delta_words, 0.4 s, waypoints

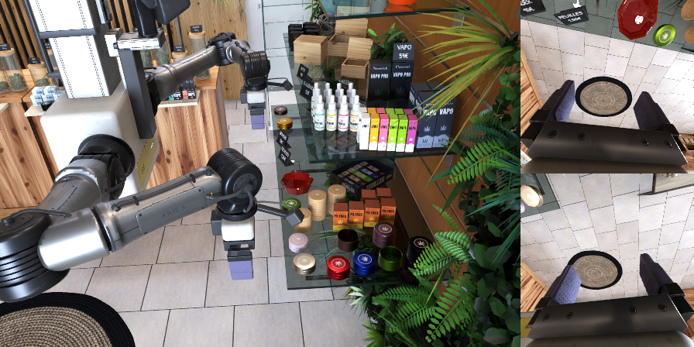R -70 578 602, 0 100 0, 1 0 -100, 94. L -48 631 1257, 0 100 0, 1 0 -100, 94. Camera 869, -4 56 83, 100 6 0

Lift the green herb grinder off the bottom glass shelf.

R down 7 L down 7
